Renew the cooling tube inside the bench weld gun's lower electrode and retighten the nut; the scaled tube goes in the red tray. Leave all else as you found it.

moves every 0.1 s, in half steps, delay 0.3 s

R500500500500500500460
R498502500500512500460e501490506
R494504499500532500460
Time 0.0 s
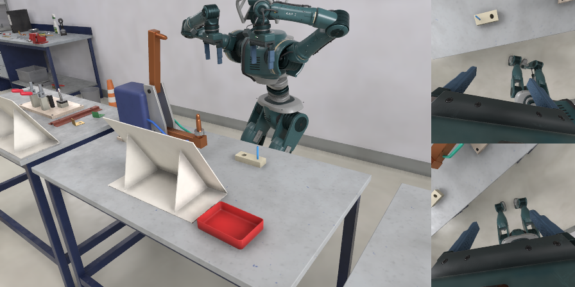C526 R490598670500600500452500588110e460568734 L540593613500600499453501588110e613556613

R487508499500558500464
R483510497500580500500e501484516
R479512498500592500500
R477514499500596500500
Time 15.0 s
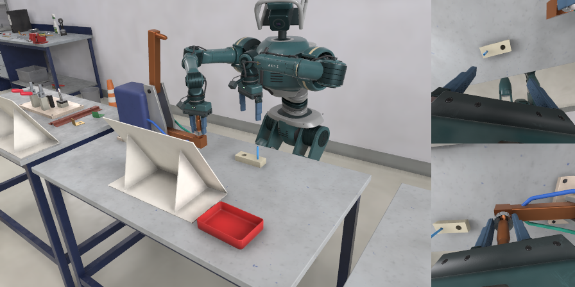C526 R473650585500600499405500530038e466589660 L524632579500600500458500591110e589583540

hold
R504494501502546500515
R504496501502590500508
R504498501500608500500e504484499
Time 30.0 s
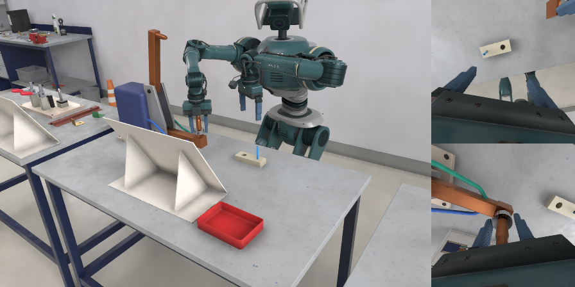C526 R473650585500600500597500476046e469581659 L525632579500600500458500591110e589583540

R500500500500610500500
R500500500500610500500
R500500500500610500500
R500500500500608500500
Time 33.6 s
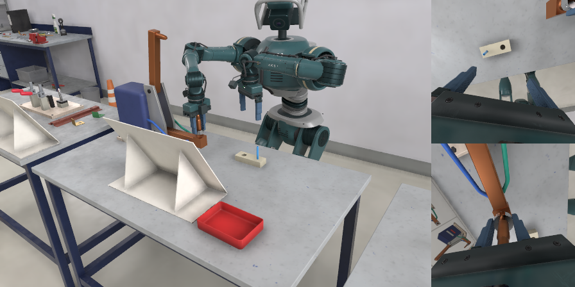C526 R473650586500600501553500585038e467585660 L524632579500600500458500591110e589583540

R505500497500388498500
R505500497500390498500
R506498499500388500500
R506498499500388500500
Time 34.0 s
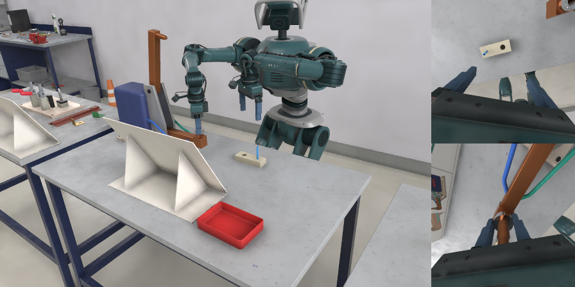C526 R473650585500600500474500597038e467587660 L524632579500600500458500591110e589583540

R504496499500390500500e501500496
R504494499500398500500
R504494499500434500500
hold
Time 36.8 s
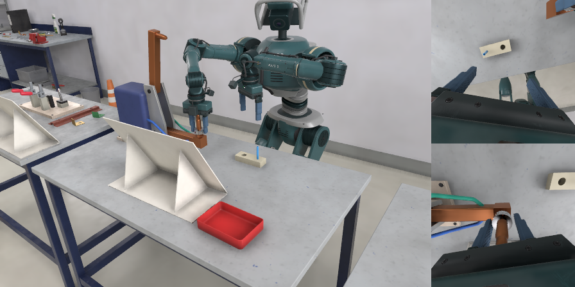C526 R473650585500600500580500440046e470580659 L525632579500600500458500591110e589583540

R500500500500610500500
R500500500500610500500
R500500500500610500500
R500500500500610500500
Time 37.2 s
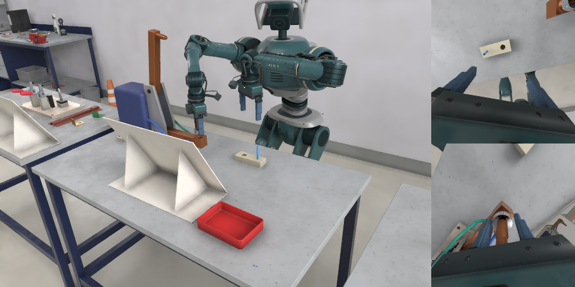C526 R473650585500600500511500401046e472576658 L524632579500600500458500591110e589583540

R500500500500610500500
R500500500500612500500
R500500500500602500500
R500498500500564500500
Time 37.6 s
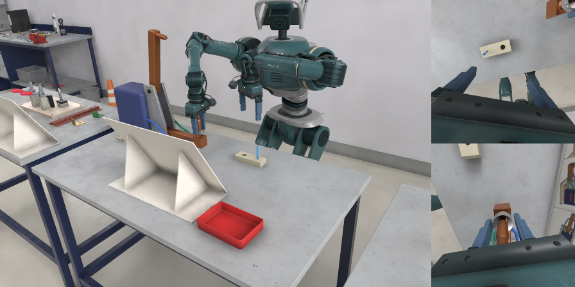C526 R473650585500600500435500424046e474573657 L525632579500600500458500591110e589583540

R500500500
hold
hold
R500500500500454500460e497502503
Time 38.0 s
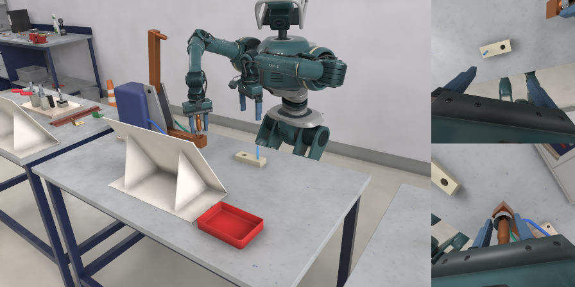C526 R473650585500600500407500465046e476571656 L525632579500600500458500591110e589583540

R500500500500410500460
R500500502500390500460
R498500500500390500500
R498500500500390500500
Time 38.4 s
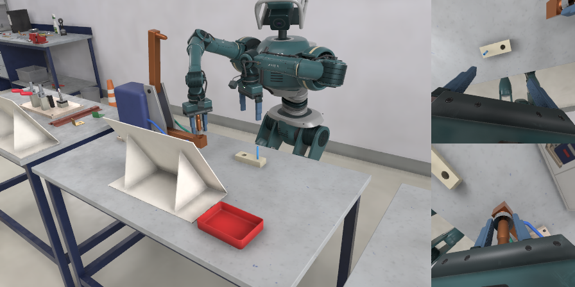C526 R473650585500600500423500437039e475572657 L525632579500600500458500591110e589583540

R498500498500390500500
R498500498500390500500
R497500497500390500500
R497500497500390500500
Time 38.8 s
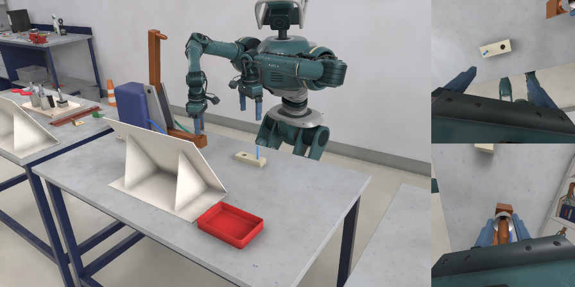C526 R474650585500600500493500400039e472576658 L525632579500600500458500591110e589583540

R497500495500390500500
R497500495498390500500e496510501
R499500494498390500500
R498500492498390500500
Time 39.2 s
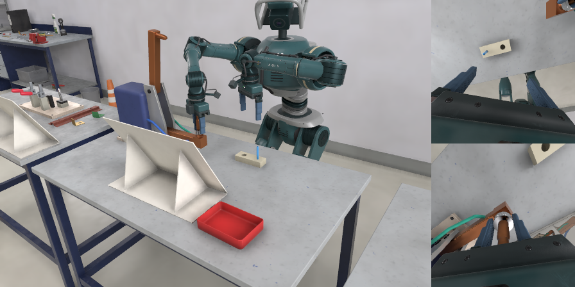C526 R473649586500600501569500427039e470580659 L525632579500600500458500591110e589583540

R500500492498390500500
R500500492498390500500
R502500491498390500500
R502500491498388498500
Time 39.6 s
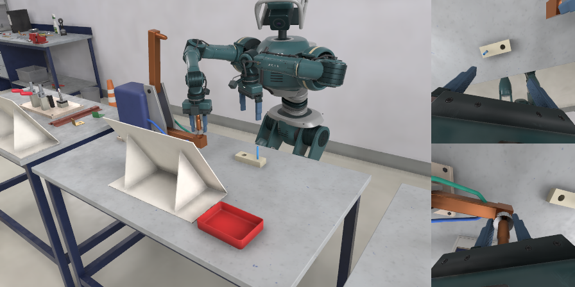C526 R473649586500600501600500500039e469582660 L524632580500600500458500591110e589583540

R505500493498390498500
R505500493498390498500
R505500493500388498500e500506500
R507500494500390498500
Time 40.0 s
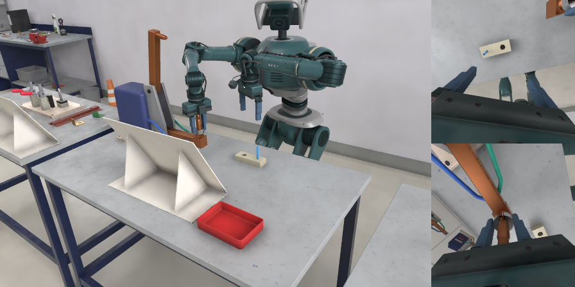C526 R473649586499600501569500573039e467585660 L524632579500600500458500591110e589583540

R507500494500388498500
R507500496500388498500
R507500496500390498500
R506500499502390498500
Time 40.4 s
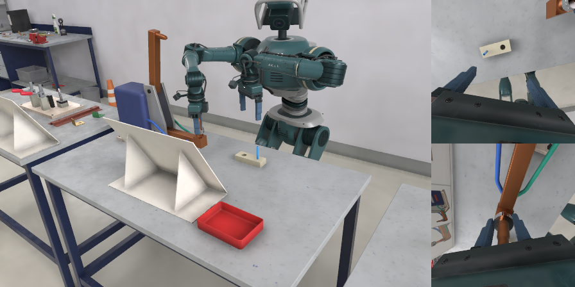C526 R472649585499600500494500600039e467587660 L524632579500600500458500591110e589583540

R506498499502388500500
R506496501500388500500
R504494501500396500500
R504494501502434500500
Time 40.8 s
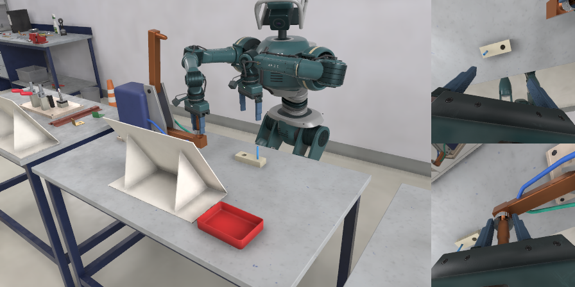C526 R473649585500600500423500564039e466589660 L524632579500600500458500591110e589583540

hold
hold
R502494502500500500500
hold
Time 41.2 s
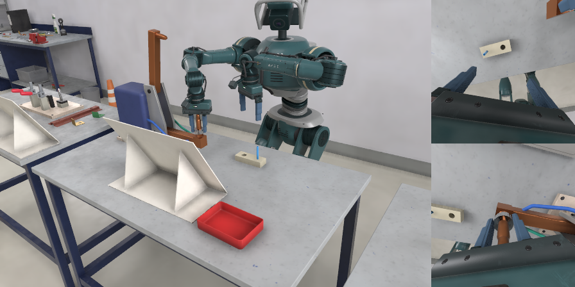C526 R473649585500600500402500519039e466590660 L524632579500600500458500591110e589583540

hold
R502496502500546500515e502490500
R502498502500592500507
R502502502500610500500
R500504500500610500500
R500502500500610500500
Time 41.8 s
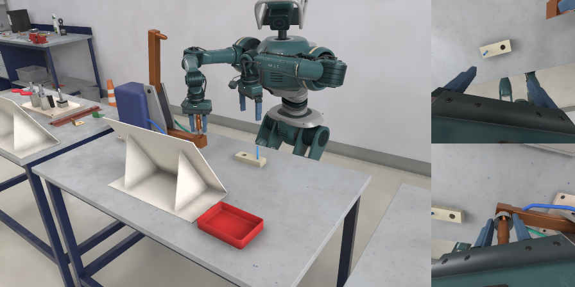C526 R473649585500600500409500540049e466589660 L524632579500600500458500591110e589583540

R500500500500610498500e504484499
R500500500500610498500
R500500500500610500500
R502502500500610500500
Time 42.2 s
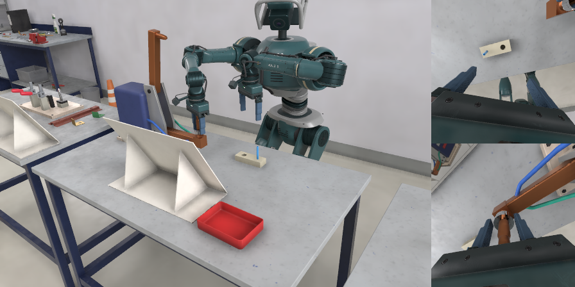C526 R473649585500600500467500594046e467587660 L525632579500600500458500591110e589583540

R500500500500610500500
R500500500500612500500
R500498500500610500500
R500500500500610500500
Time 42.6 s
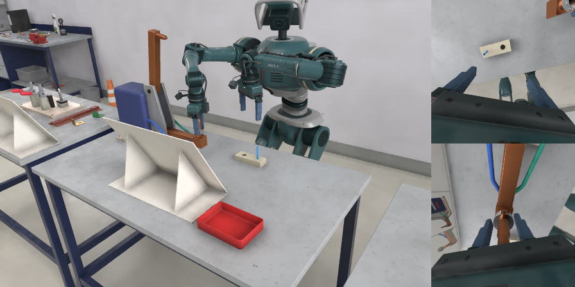C526 R473650585500600500546500589046e468585660 L525632579500600500458500591110e589583540

R500500500500610500500
R500500500500610500500
R500500500500610500500e507482496
R500500500500610500500
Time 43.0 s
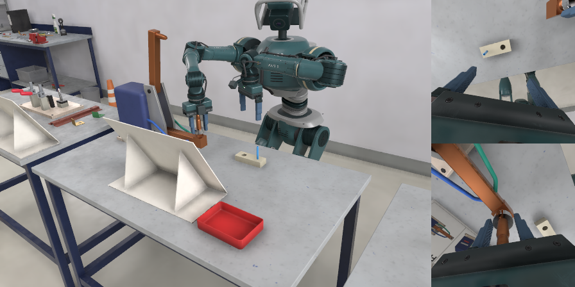C526 R473650585500600500596500527046e468583659 L525632579500600500458500591110e589583540

R500498500500612500500
R500500500500610500500
R500500500500610500500
R502500500500608500500
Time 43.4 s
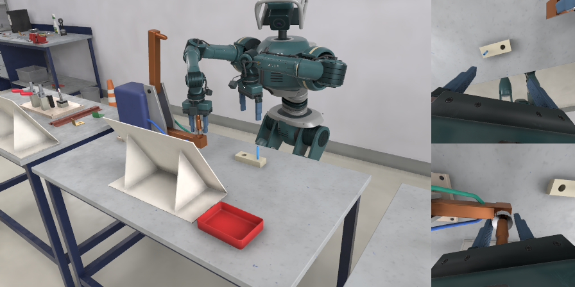C526 R473649585500600500585500448046e470580659 L525632579500600500458500591110e589583540

R502500500500610500500
R500500500500610500500e513478495
R498500500500610500500
R500498500500612500500
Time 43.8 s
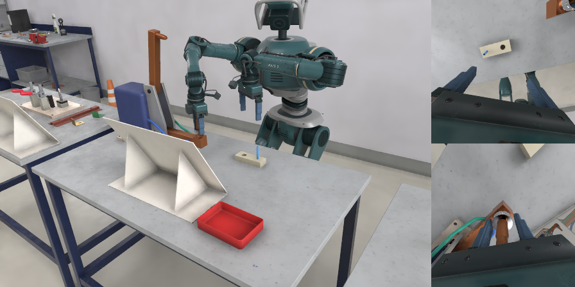C526 R473649585500600500521500402046e471577658 L525632579500600500458500591110e589583540

R500500500500612500500
R500500500500610500500
R500500500500602500500
R500500500500564500500
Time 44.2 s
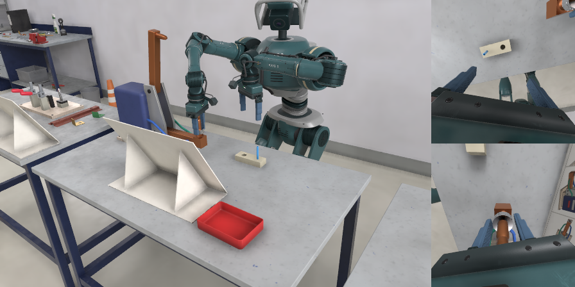C526 R473649585500600500442500418046e474573657 L525632579500600500458500591110e589583540

R500500500500524500500
hold
hold
R500500500500456500460
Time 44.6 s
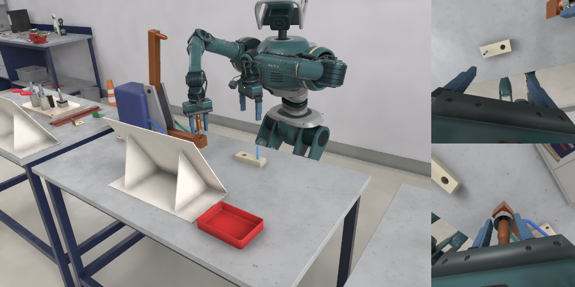C526 R473650585500600500407500464046e476571657 L525632579500600500458500591110e589583540

R500500500500412500460
R500500500500394500460
R500500500500392500490
R498500500500392500490
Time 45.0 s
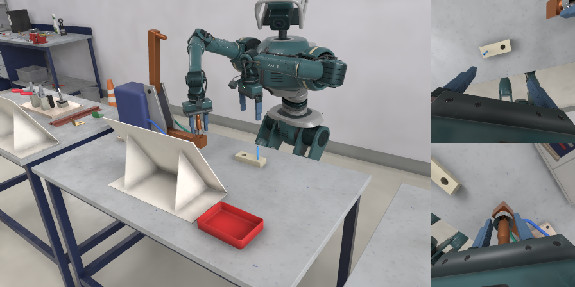C526 R473649585500600500416500445040e474572657 L525632579500600500458500591110e589583540

R498500498500392500490
R498500498500394500500
R497500497500392500500
R497500497500394500500
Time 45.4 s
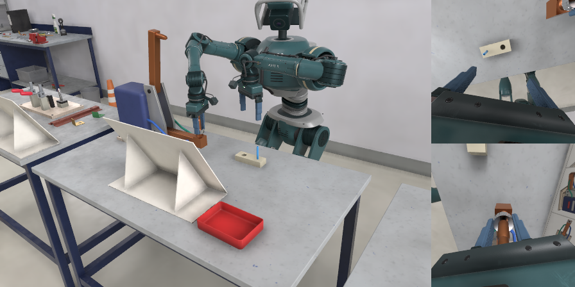C526 R474649585500600500480500402038e472576658 L525632579500600500458500591110e589583540

R497500497500394500500e498508498
R499500494500392500500
R499500494500392500500
R499500494498392500500
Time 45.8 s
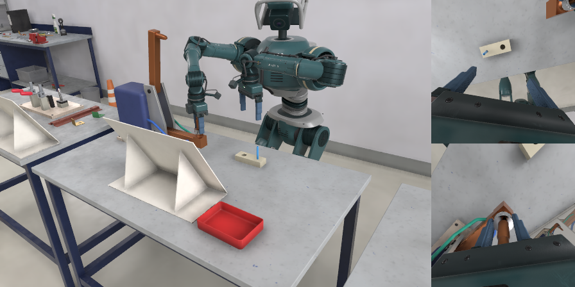C526 R473649586500600500556500417038e470579659 L525632579500600500458500591110e589583540

R499500494498392500500
R501500494498392500500
R500500492498394500500
R503500493498394500500
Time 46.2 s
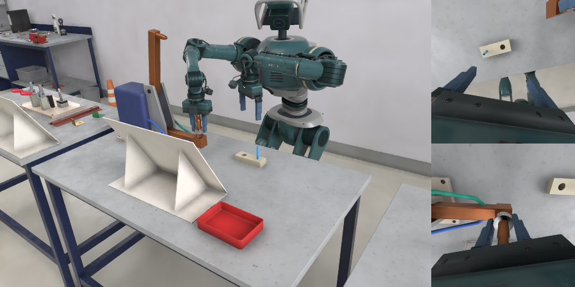C526 R473649586500600501598500482038e468582660 L524632579500600500458500591110e589583540

R503500493498392500500
R503500493498390500500
R505500493498392500500
R505500495498392500500e500504498
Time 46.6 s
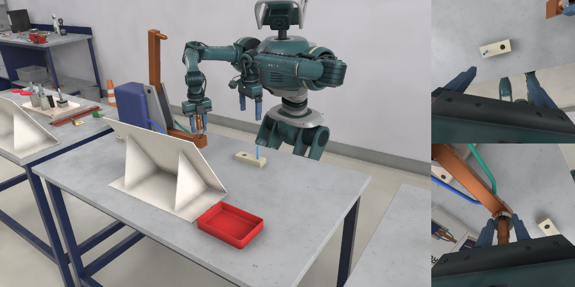C526 R473649586500600501582500557038e467585660 L524632579500600500458500591110e589583540

R505500495500392498500
R505500495500392498500
R505500497500394498500
R505498497500394498500
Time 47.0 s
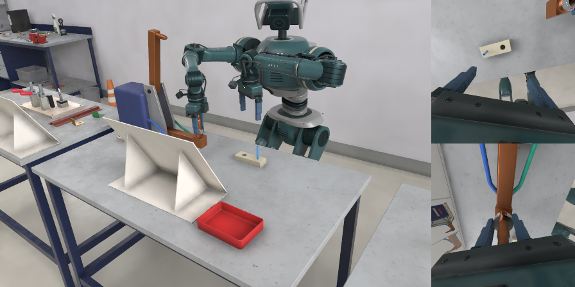C526 R473649585500600501516500599038e467586660 L524632579500600500458500591110e589583540

R506498499500392500500
R504496499500392500500
R504496499500400500500
R504496499500438500500
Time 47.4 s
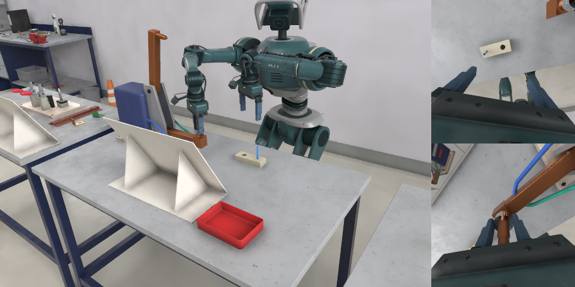C526 R473649585500600500441500581038e467589660 L524632579500600500458500591110e589583540

R502498502500476500500
hold
hold
R500502500500500500514
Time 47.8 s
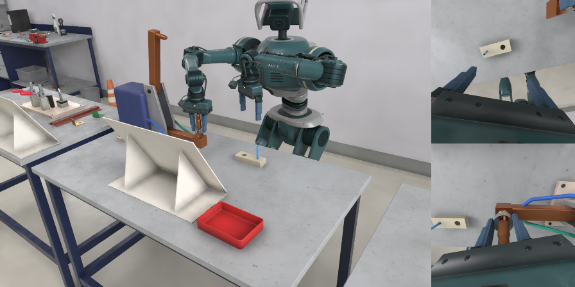C526 R473648585500600500407500536038e466590660 L525632579500600500458500591110e589583540

R500502500500500500508
R502492500
R500480500
R500474500
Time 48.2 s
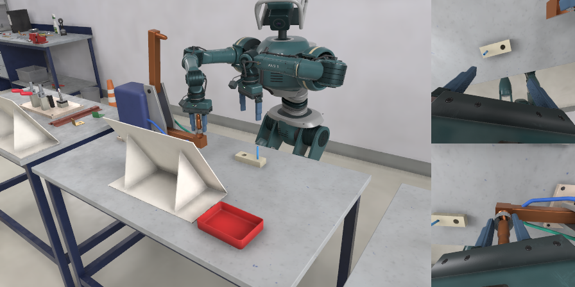C526 R473649585500600500406500535045e466590660 L525632579500600500458500591110e589583540

R500474500
R500484500
hold
hold
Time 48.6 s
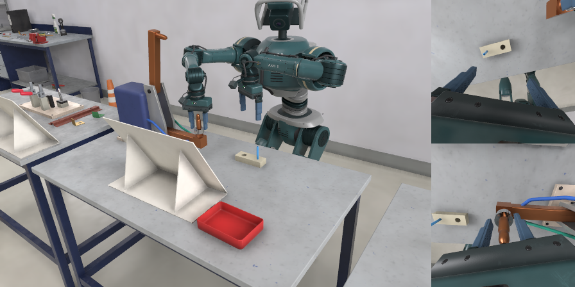C526 R473644585499600500406500535046e467587660 L525632579500600500458500591110e589583540

R500500500500500500460
R498500500500500498460
R498500498500500498460
hold
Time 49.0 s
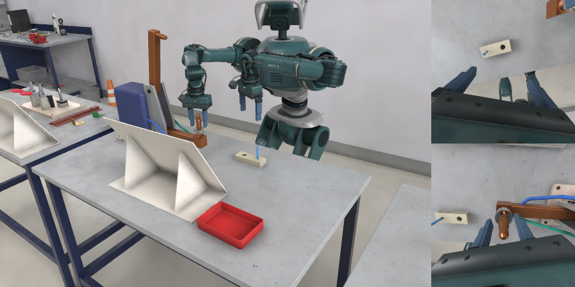C526 R473643585500600500406500535041e467587660 L525632579500600500458500591110e589583540

R502500500
hold
R500496500
R500490500
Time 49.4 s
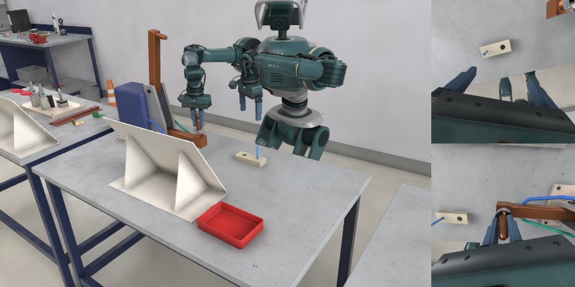C526 R473643585500600500406500535019e467587660 L524632579500600500458500591110e589583540

R500488500
R502488500
R500490500
R500492500e502488502
R500494502
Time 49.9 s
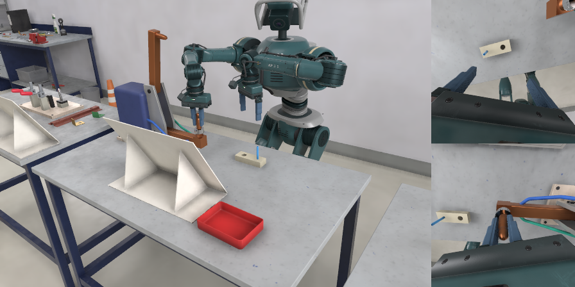C526 R473642585500600500406501535019e467587660 L524632579500600500458500591110e589583540

hold
hold
R500478500 L500500500500500500460
R500458500 L500500500500500500460
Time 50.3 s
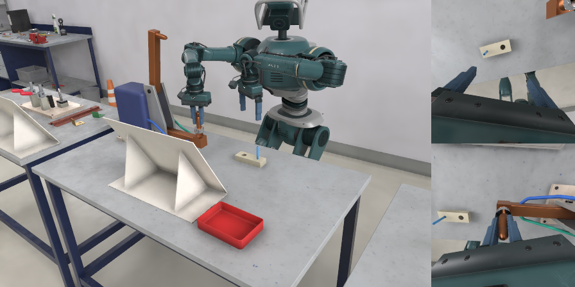C526 R473640585500600499406500535019e467585661 L524632579500600500458500591110e589583540

R502446500 L500500500500500500460
R502444502 L500500500500500500460
R500442502 L500500500500500500460
R498444509 L498500500500500500460
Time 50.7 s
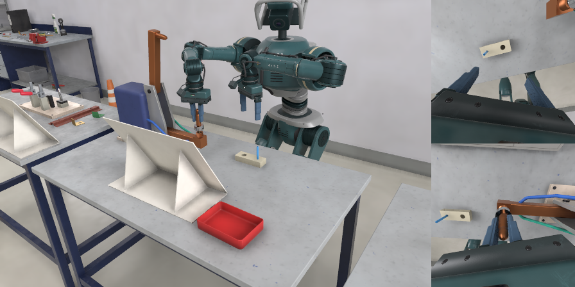C526 R473635585500600500406501535019e468582660 L524632579500600500458500591091e589583540

R496456529 L480500502500500500461
R491470555 L458500505
R483486583 L432498508
R481498604 L412498510
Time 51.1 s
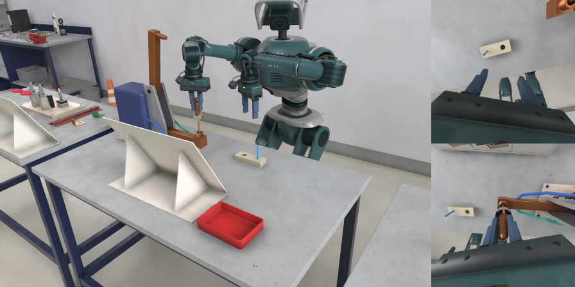C526 R473623586500600499406500535019e468577663 L524632579500600501458499591055e587583540

R481504612 L400498511
R481504612502500500500e466500608 L398500511
R481504610e475502603 L398500509
R482504608e481508604 L398498509498502502500
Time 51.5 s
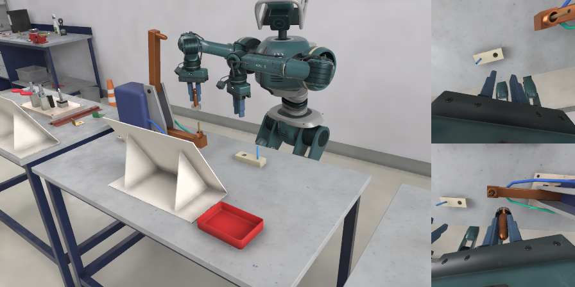C526 R470621605500600499406500535019e458576683 L508632581500600501458500591030e571583545

R484502589e490510586 L400498509
R489500564e495510562 L406502510
R495500532e499504533 L432514506
R498500511 L460524502
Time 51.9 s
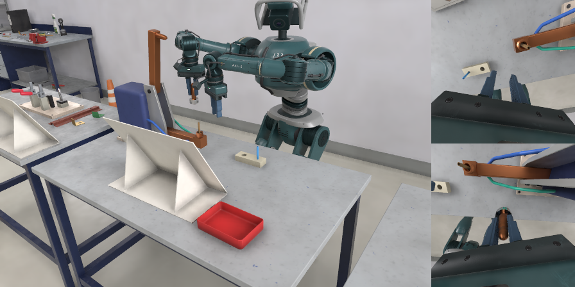C526 R466622628500600500406500535019e455577704 L486632584500600500459500591030e553583555

L484520499
hold
L500500500
hold
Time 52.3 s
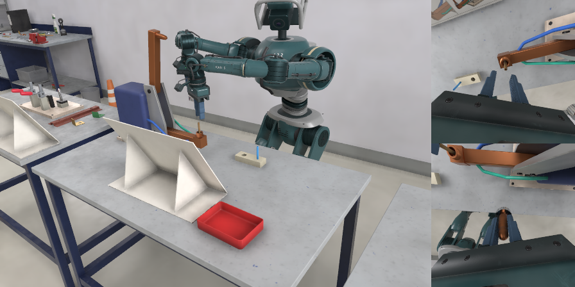C526 R465622634500600500406500535019e455578709 L474635585500600500459500591030e545585562

L500502500
L498516500
L496532499
L494540499
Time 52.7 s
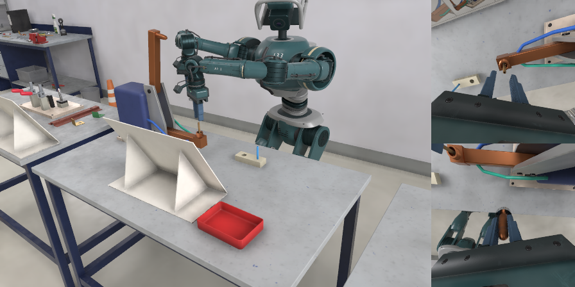C526 R465622634500600500406500535019e455578709 L473636585500600500459500591030e545585562

L494538499e493510504
L498534500e496510501
L500528500
L500518500
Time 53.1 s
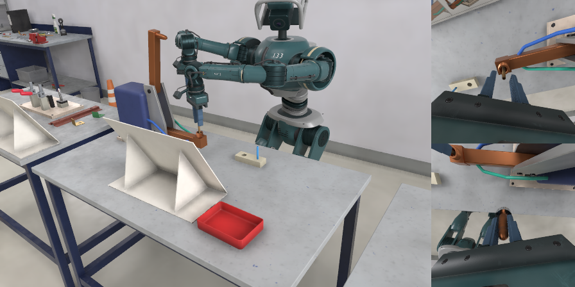C526 R465623634500600500406500535019e455578709 L472643585500600500459500591030e544588562

hold
hold
hold
L502500500500500500470
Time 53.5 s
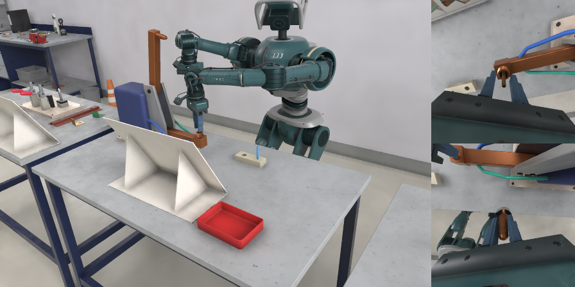C526 R465622634500600500406500535019e455578709 L472647585500600500459500591030e544590562

hold
L500498500
hold
hold
hold
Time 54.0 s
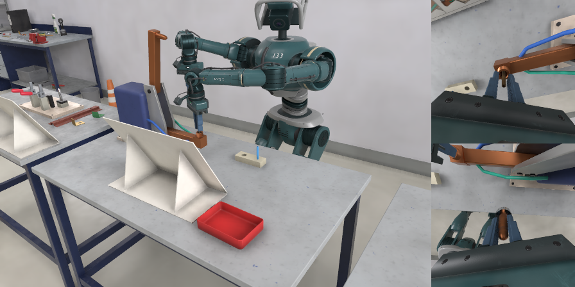C526 R465622634500600500406500535019e455578709 L472647585500600500459500591010e544590562

L500488500
L500468500
L500450500
L502440500
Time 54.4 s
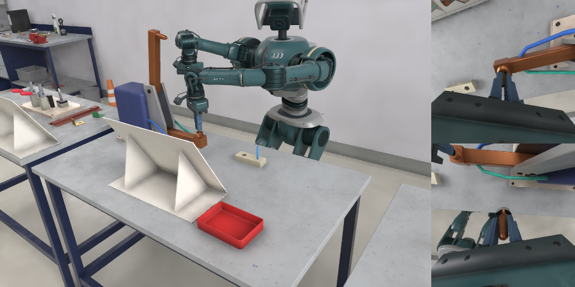C526 R465622634500600500406500535019e455578709 L472647585500600500459500591007e544590562

L507444486498498500500
L519460463495496505500
L534484440492492510500e552480458
L544504419489490515500
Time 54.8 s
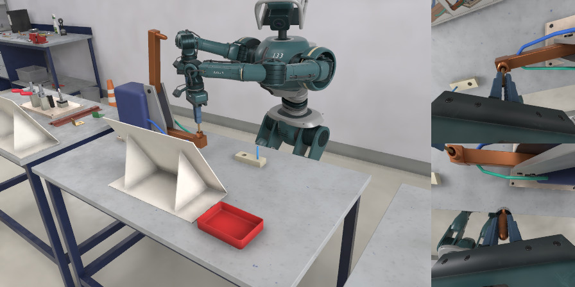C526 R465622634500600500406500535019e455578709 L472636585500600500459500591007e545585562

L550516410487488515500
L552518407485488515500
L551518405485488515500
L551518405487488515500e584508462
